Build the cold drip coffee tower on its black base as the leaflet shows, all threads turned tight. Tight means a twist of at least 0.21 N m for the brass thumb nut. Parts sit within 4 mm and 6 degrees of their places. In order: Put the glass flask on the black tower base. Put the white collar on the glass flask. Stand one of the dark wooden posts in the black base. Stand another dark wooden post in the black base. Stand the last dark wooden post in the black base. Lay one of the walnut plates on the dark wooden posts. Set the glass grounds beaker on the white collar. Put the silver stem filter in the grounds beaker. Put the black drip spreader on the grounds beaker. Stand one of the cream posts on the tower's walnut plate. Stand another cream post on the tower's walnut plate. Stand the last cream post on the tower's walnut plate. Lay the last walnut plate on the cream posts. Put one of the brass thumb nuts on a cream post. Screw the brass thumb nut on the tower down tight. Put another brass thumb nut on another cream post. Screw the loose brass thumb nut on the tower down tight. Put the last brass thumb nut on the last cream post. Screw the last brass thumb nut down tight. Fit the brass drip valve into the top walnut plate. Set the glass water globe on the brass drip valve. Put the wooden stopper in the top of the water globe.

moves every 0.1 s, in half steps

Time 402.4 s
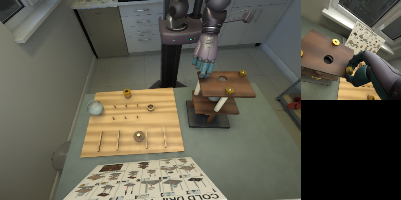C554 R550595353502600501464502407018t513530624i524565625m506563624r490541558l478540552e560502458

R503496500499624504500
R504496499499634504500r500501499l500501499
R504498499499642504500
R501498499500646503500
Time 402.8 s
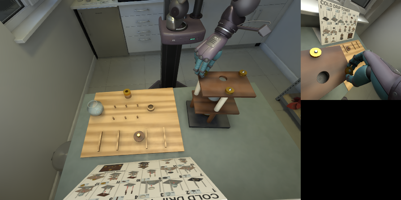C554 R550595353501600500411501454018t513530624i524565625m506563625r490542557l478542551e583512453

R501498499500648503500t505516495r499501499
R499498499501648501500
R499498499501638501500
R499498499503626500500
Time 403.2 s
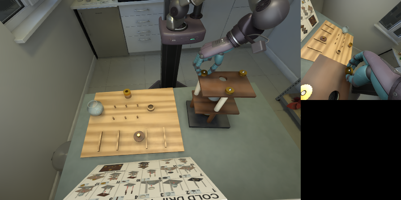C554 R551595353500600499405501530018t513530624i524565625m506563625r489543556l478542551e593529436

R497498500503602500500
R497498500503578500500
R497498500503550500500
hold
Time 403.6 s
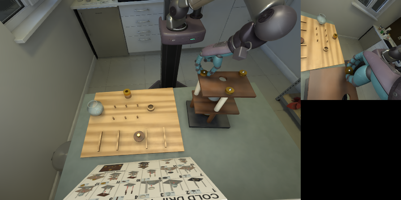C554 R551595353500600499425500566018t513531624i524565625m506564625r489543556l478542551e590537424

Rt506515495i498492497
hold
hold
hold
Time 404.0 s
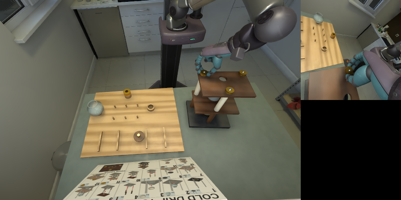C554 R551595353500600500427500569019t514531624i523566625m506563625r489543556l478542551e589538422

R496496501500488500500t503509498i500495499m500496499
R496496501500474500500t500502500i500499500m500499500
R497494503500448500500t500498500i500502500m500502500
R499492501500422500500t500497500i500504500m500504500e529462564
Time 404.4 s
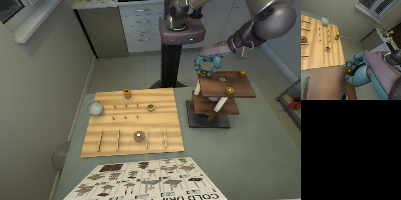C554 R550595352500600499417501556023t513528624i523567625m505565625r489543556l478542551e590536425

R500492503500396500500t501497500i500504500m500504500
R500494503501376501500i500501500
R500496506501364501500t500498500i500499500m500502500r500500501
R501498504500358503500t500498500i500499500r501498503l500500503
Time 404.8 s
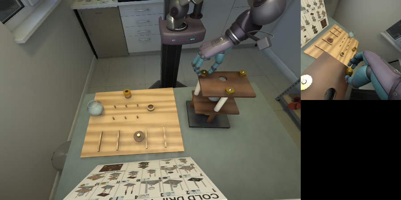C554 R550594352501600500400501494028t514526624i523569625m505569625r490542557l478542551e593525440

R501498504499356501500t501498500i501500500m501501500r500498506
R500498503499356501500t501498500i501501500m501501500r500499505l500499504
R500496503499356501500
R500496503499360501500r500500502l501498504
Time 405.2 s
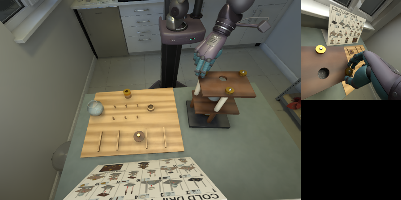C554 R550594352501600501433501426031t515524624i524570625m506570625r490541562l478541556e579509455

R499494501499372501500r500500502
R499494501497388500500r500500502l501499503
R499492501497402500500r500500502
R499492501497408500500r500500502
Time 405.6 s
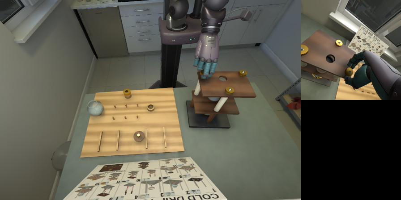C554 R551594352500600501488501401031t515524624i524570625m506570625r490540565l479539559e556501458

R497494503497410500500
R496496501497410500500
R499496501497404500500
R499498501499396499500
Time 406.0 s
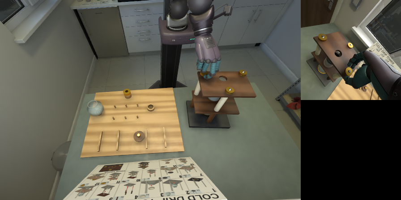C554 R550594353499600501537501407031t515524624i524570625m506570625r490540566l479539560e544500455

R499498501499386496500e450522437
R497498503499374496500
R497498503499368496500
R497500503500370497500
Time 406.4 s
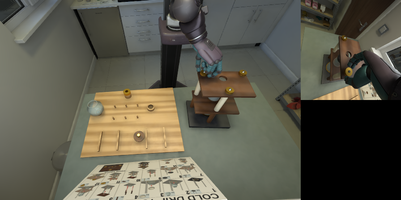C554 R550594353499600500581501442031t515524624i524570625m506570625r490540566l479539560e536504445

R497502503500384497500
R497504503501406499500
R497506503501432499500
R499504504501460499500
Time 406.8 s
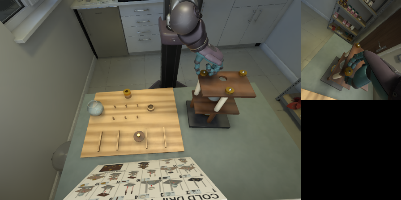C554 R550594353500600500600500495031t515524624i524570625m506570625r490540566l479539560e531511432

hold
R499500504500494500500
R499498501
hold
Rt500502500i500499500m500498500
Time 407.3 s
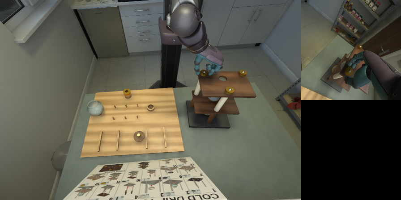C554 R550595353500600500600500503031t515524624i524570625m506570625r490540566l479539560e531512430

R499500501500504500500t500504500i500496500m500495500
R500500503500510500500t500504500
R500498503500528500500t500504500i500496500m500495500
R500498503500548500500t500504500i500496500m500495500
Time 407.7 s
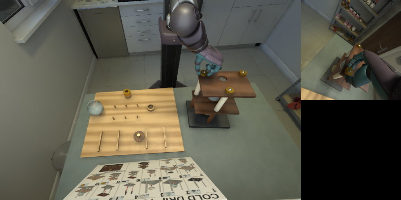C554 R550595352500600500600500495023t515527624i524565625m506565625r490540566l479539560e531512431

R500498503500576500500t500499500i500496500m500495500
R500498503500600500500t501501500i500501500m500499500
R497498503500618500500t502509498i499498499m500497498r500500499l500500499
R497498503500626500500t503516496i499495498m500494497r500500497l501500497
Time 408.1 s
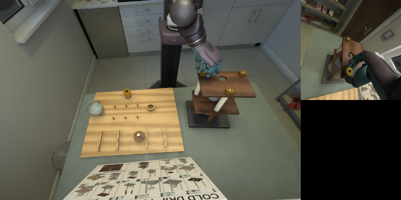C554 R550595353500600501584501445021t514527624i524564625m507564626r490540565l479539559e534506441

R499496501497626500500t503519495i499493498m499492496
R500494500497618500500t503517495m499491496r500500497l501501497
R500494500497610500500i499493498r500500497
R500494500497600500500t502517495l500500498
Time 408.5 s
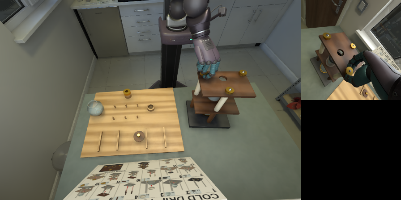C554 R550595353500600501534501406020t515529624i524563625m506564625r490540561l479540555e542501453

R500494500497594500500r500500497l500500498e573494532
R500494500499590501500
R500494500499590501500r500501497l500501498
R500494500499592501500
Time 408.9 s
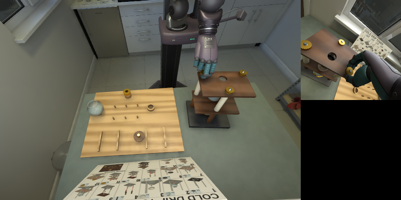C554 R550595353501600501485501401019t514529624i524563625m506564625r490541558l479540553e554500457

R500496500499598501500
R500496500499610501500r500501498l500501498
R501496501499622501500
R501498501499630504500
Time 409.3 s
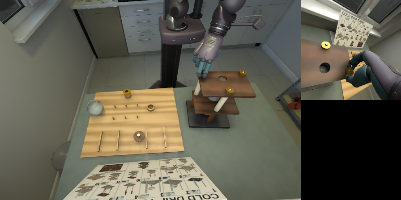C554 R550595353502600501439502421019t514529624i524563625m506564625r490542556l478542551e573506456

R501498501500632503500r499501499
R501498501500632503500
R499498501501632501500
R499498501501632501500
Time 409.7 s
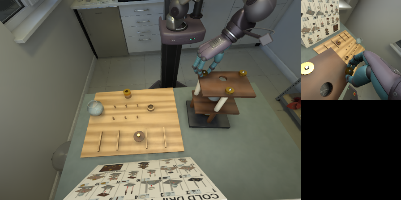C554 R550595352500600499401500489019t513529624i524563625m506564625r489542556l478542551e591521446

R499498501503630500500
R499498501503622500500
R499498501501608499500
R499498501501588499500
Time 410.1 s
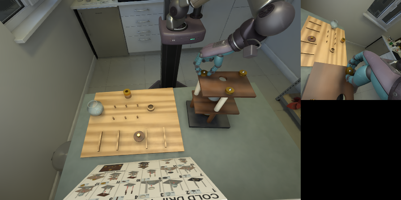C554 R550595352499600499414500551019t513529624i524563625m506565625r489542556l478542551e593534429

R499498501501562499500t505516495m500489496r500501500
R499498501503536497500
hold
hold
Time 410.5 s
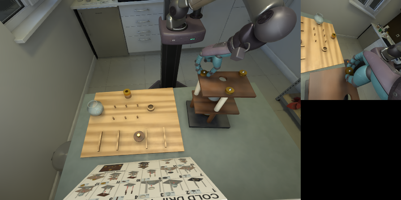C554 R550595352499600499427500568019t514530624i524564625m507565626r490543556l478542551e590538423

hold
hold
R499498501501488499500t502509498i499496499m500494498
R499496501501474499500t500501500i500499500m500499500
R500494503501448499500t500498500i500502500m500502500
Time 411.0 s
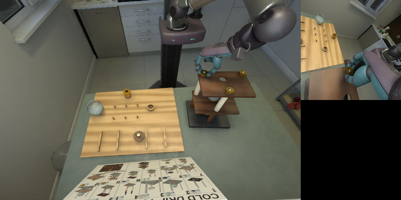C554 R550595352500600500424500565021t514529624i524564625m507565626r490543556l478542551e590538423

R500494503501422499500t500496500i500504500m500504500e528462565
R500494506500394500500t500496500i500504500m500504500
R500496506500376500500m500503500
R500496506500364500500r500499502l500499501
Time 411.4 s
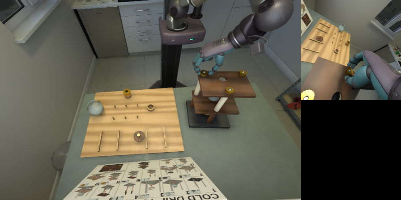C554 R551594352500600499402501522029t514525624i524569625m507570626r490543556l478542551e594529436

R499498504501358501500i500501500m500501499r500498506l501498505
R499498504501354501500t501499500i500501500r500499504l500499504
R500500503499354501500r500497504l500499503
R499498501499356501500i500501500r500498504l501498503
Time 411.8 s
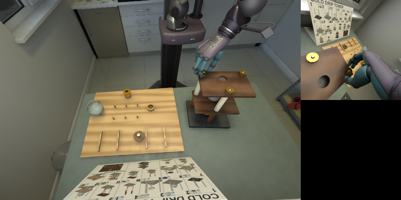C554 R550594352501600501415501447031t515524624i524570625m507570625r490541561l478540555e584513452

R500498503499360501500l501499503
R499496501499374501500
R499494501497388500500r500500502l501500502
R499492501497400500500r500501502
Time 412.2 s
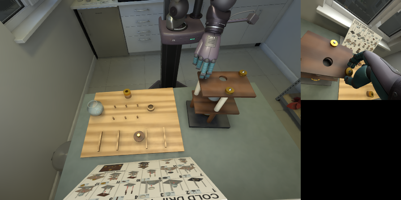C554 R551594352500600502470501405032t515523624i524570625m507571625r490539565l479539558e561502458

R497492503497408500500l500500501
R496494501497410500500
R496496501499412499500
R497496503497406497500
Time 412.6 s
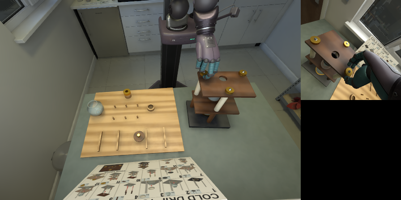C554 R550594353499600501513501401032t515523624i524570625m507571625r490540566l478539559e546500456

R497498503499396496500
R497498503499384496500e450522435
R499498501499372496500
R499498501499364496500
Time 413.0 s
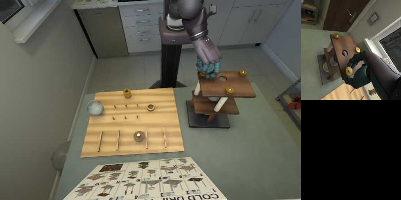C554 R550594353499600501570501429032t515523624i524570625m507571625r490540566l478539559e538503448

R499500501500368497500
R497502503500382497500
R496504504501404499500
R496506504501430499500
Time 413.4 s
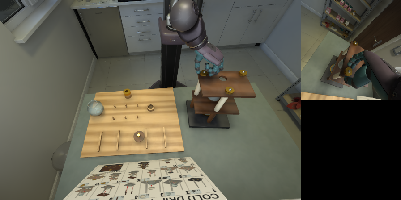C554 R550594352499600500598501482032t515523624i524570625m507571625r490540566l478539559e532510434

R497504503501458499500
hold
hold
R500498503500498500500
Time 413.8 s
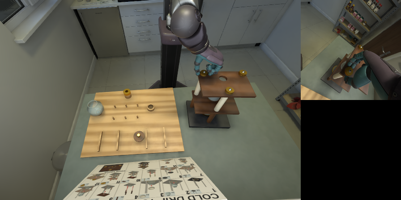C554 R550595353500600500600500506032t515523624i524570625m507571625r490540566l478539559e530513429

hold
Rt500501500i500499500m500499500
R500500503500504500500t500505500i500496500m500495500
R499500501500510500500i500496500
R499500501500526500500t500504500i500496500m500495500
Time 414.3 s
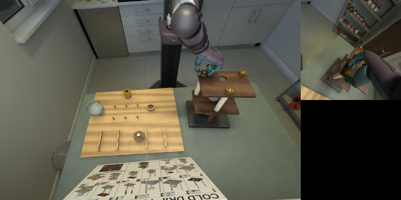C554 R550595353500600500600500506026t515526624i524568625m507568625r490540566l478539559e531513430

R497498503500546500500t500499500i500496500m500495500
R499498504500572500500i500496500m500498500
R499498504500598500500t500502500i499500500
R499498501500618500500t501509498i499498499m499496498r500500499l501501499
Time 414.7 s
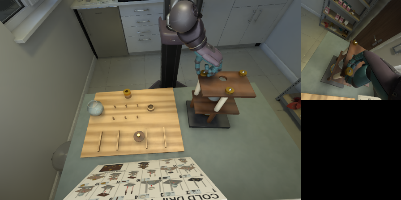C554 R550595353500600500598500480023t515526624i524564625m507565626r490540566l478539559e533508437

R499496501499628499500t501515496i499494498m499493497r500500497l501501497
R501496501497626500500t502517495i499492498m500493497
R501494501497620500500i499492498r500500497l501500497
R501494501499612501500i499492498m500493498r500500497
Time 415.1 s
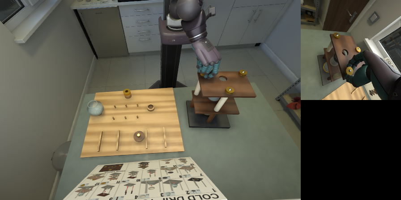C554 R550595353500600501557501418019t514529624i524564625m507563625r490540563l479539556e539502450

R501494501499602501500t504516496l500500498
R503494500497596500500r500500497l500500498
R503494500497590500500e580500525
R503494500497590500500r500501497l500501498
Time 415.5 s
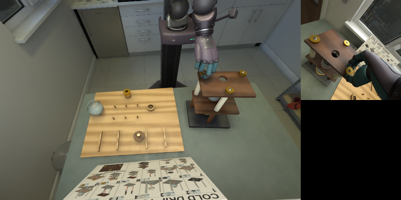C554 R550595353500600501506501400019t514529624i524564625m506563625r490540560l479539554e548500457

R503494500499590501500
R503496500499596501500
R503496500500606503500r500501498l500501499
R503496500500620503500
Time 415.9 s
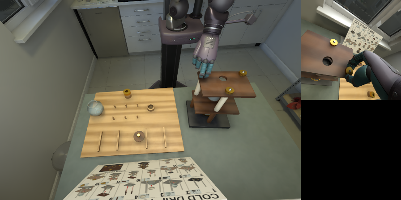C554 R550595353502600501457501410019t514529624i524564625m506563625r490541557l478541552e566503457

R503498500499628504500
R503498500499632504500r499502499l500501499
R503498500500634503500
R501498499500634503500
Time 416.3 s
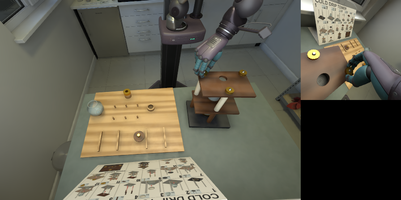C554 R550595353501600500409501459019t514529624i524563625m506563625r490543556l478542551e588516450

R500498500501634501500
R500498500501630501500t505517495
R500498500503624500500
R500498500503612500500
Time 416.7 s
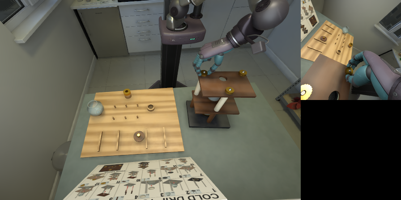C554 R550595353500600499404500529019t513529624i524564625m506563625r489543556l478542551e594531434

R499498499503592500500
R497498500503568500500
R499498501501540499500t506516495i498491497
hold
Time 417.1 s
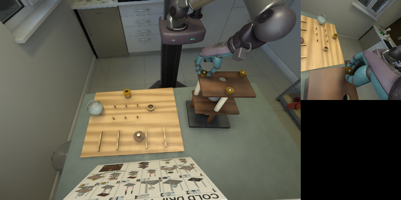C554 R550595353500600500425500566019t513530624i524564625m506563625r489543556l478542551e590538423

hold
hold
hold
R497498500500488500500t503510497i499494498m500495498
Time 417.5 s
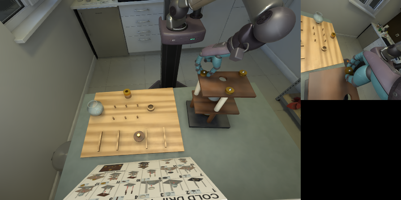C554 R551595353500600500427500569019t514530624i524564625m506563625r489543556l478542551e589538422

R497498500500474500500t501502500i500499500m500499500
R499496501500448500500t500499500i500502500m500502500e525480543
R499494501500422500500t500497500i500503500m500504500
R500494503501394501500t500495500i500505500m500506500r500499501l500500501
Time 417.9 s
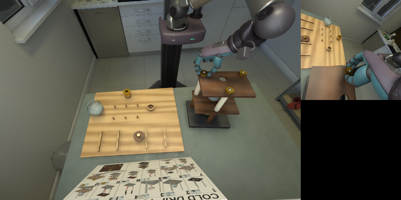C554 R550595352501600499414501551024t514527624i524567625m506566626r489543556l478542551e592535428

R500494503501374501500i500505500m500506500r500498504l501498503
R501496504500362503500t501497500i500502500r500499503l501498505
R501496504500356503500m500501500r500499506l500499503
R501498504499354501500l501498503
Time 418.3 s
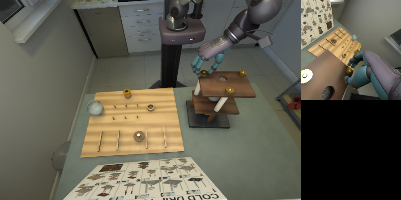C554 R550594352501600500401501484032t515523624i524570625m506572626r490541560l478540555e592522445

R501498504500354500500m500499500r500500504l501498503
R500496503500356500500r500500502l501499504
R500496503499360501500r500500502l500500502
R499494501497374500500
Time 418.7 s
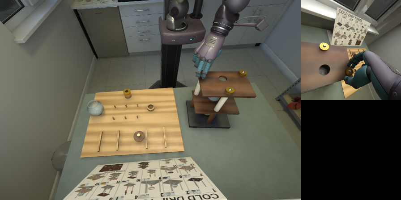C554 R551594352501600502441502419032t515523624i524570625m506571626r490541564l479539559e573506456

R499494501496388501500r500499501l500500501
R499492501496402501500r500499501
R499492501496408501500
R497494503497412500500
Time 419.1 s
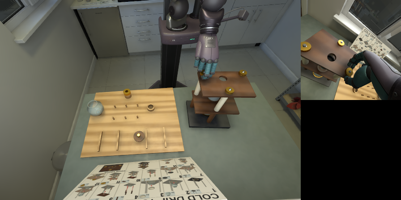C554 R551594352500600501495501400032t515523624i524570625m506571626r490540566l478539560e552500458

R497496503499412499500
R499496501499406499500
R499498501499396499500
R499498501497386497500e450520437
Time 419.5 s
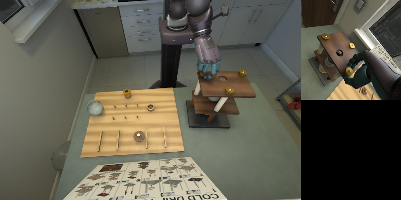C554 R550594353499600501543501410032t515523624i524570625m506571626r490540566l478539560e542501453

R499500501499382496500
R499500501499386496500
R499504504500404497500
R499504504500426497500
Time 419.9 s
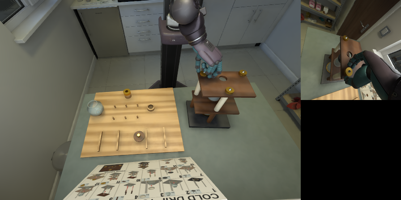C554 R550595352499600500587500451032t515523624i524570625m506571626r490540566l478539560e535505442

R499504504501456499500
hold
R499500501500492500500
hold
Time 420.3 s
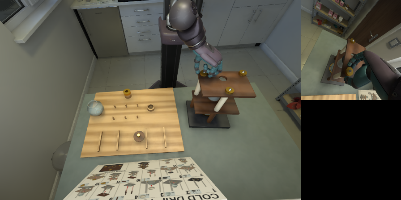C554 R550595353500600500595500469032t515523624i524570625m506571626r490540566l478539560e533508438

hold
hold
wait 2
Rt500505500i500495500m500494500
hold
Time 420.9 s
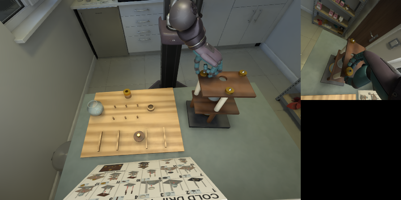C554 R550595353500600500595500469030t515524624i524569625m506569626r490540566l478539560e533508437

Ri500495500m500494500
Rt500504500i500495500m500494500
Rt500499500i500495500m500499500
Rt500507498i499496499m500495498
Rt502525491i498489496m499488494r500501498l501501498
Rt504539482i497482492m499481490r500500497
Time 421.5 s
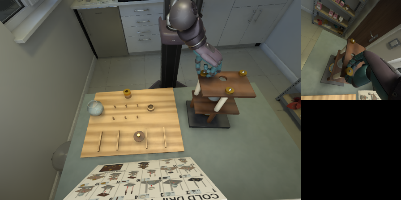C554 R550595353500600500595500469021t515528624i524563626m506564626r490540566l478539560e533508437

R497498503500508500500t503531488i498485495m499485493r500500497l501501497
R499498501500522500500i498485494m500484493r500500497
R500498503500546500500t503531487r500500497l501500498
R500498503500570500500i497484494r500500497l500500498
